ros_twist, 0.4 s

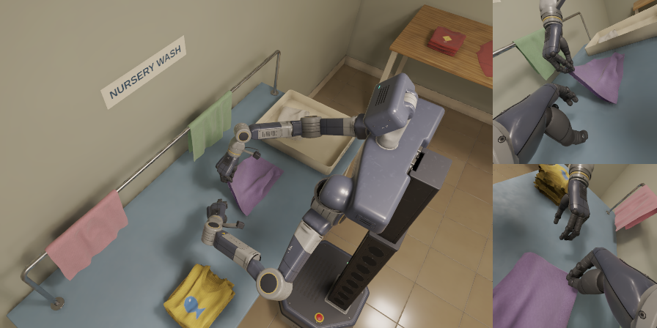R 544 124 932, 0 -9 -100, 10 99 -9, 0, tips 15 42 125, 23 47 125, 7 52 126, -10 43 56, -22 41 51. L 467 267 893, 3 -31 -95, -63 74 -26, 62, tips 15 -8 124, 24 -85 125, 6 -86 125, -10 -40 66, -21 -39 59. Base. Camera -9 848 2218, 33 -51 -79, -82 -57 3

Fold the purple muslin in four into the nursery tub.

right_twist: {linear: {x: -0.013, y: -0.011, z: 0.088}, angular: {x: 0.00, y: 0.00, z: 0.00}}
right_gripper: {position: 0.000}
right_thumb: {thumb_x: 0.000, thumb_y: 0.000, thumb_z: 0.000}
right_index: {index_x: 0.000, index_y: 0.000, index_z: 0.000}
right_middle: {middle_x: 0.000, middle_y: 0.000, middle_z: 0.000}
right_ring: {ring_x: 0.000, ring_y: 0.000, ring_z: 0.000}
right_little: {little_x: 0.000, little_y: 0.000, little_z: 0.000}
left_twist: {linear: {x: 0.000, y: 0.000, z: 0.000}, angular: {x: 0.00, y: 0.00, z: 0.00}}
left_gripper: {position: 0.062}
left_thumb: {thumb_x: 0.000, thumb_y: 0.000, thumb_z: 0.000}
left_index: {index_x: 0.000, index_y: 0.000, index_z: 0.000}
left_middle: {middle_x: 0.000, middle_y: 0.000, middle_z: 0.000}
left_ring: {ring_x: 0.000, ring_y: 0.000, ring_z: 0.000}
left_little: {little_x: 0.000, little_y: 0.000, little_z: 0.000}
cmd_vel: {linear: {x: 0.000, y: 0.000}, angular: {z: 0.000}}
